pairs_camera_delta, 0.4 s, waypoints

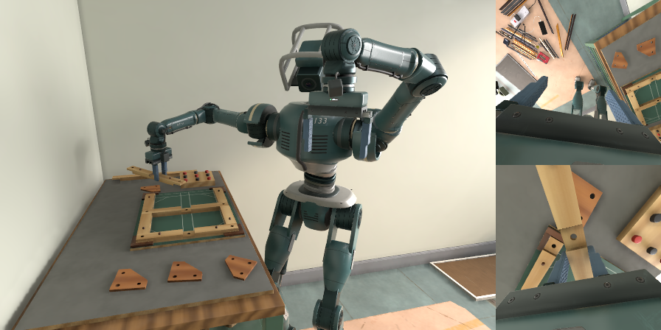R -378 50 1390, -2 94 35, 51 -29 81, 35. L 187 -35 693, 1 96 28, -85 -14 52, 110. Base. Camera 529, -1 -96 -28

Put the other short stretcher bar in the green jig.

R: position x=+86 y=+9 z=-1 rotation rx=+3.1 ry=-25.5 rz=-9.2 grip=-35 | L: position x=+0 y=+0 z=+0 | base forward=+0 left=+0 turn_left=+0.0
